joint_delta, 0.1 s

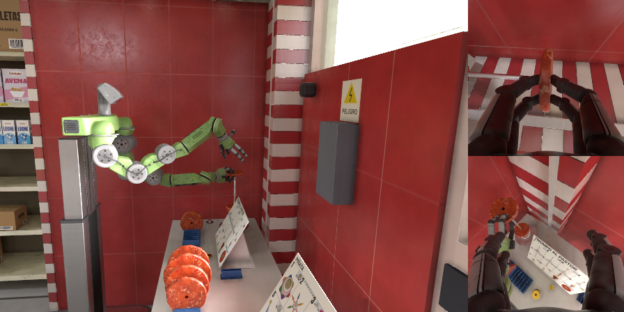R joints -18 55 53 17 46 -104 106, 740 79 554, 50 41 -76, 63 -78 0, 126, tips 18 -74 147, 18 74 147, -18 74 147, -18 -74 147. L joints -8 3 64 29 -63 -63 -83, 741 310 389, 71 70 -8, 5 7 100, 8, tips 19 11 146, 18 -13 146, -18 -12 145, -18 12 145. Torso joints 770. Base. Camera 538 -1669 864, 11 98 -17, 99 -11 1

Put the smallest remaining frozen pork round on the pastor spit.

R500499501500500500500500t500500500i500500500m500500500r500500500 L500499505494509496482492t500468479i500544468m500542470r500460473 B500500500
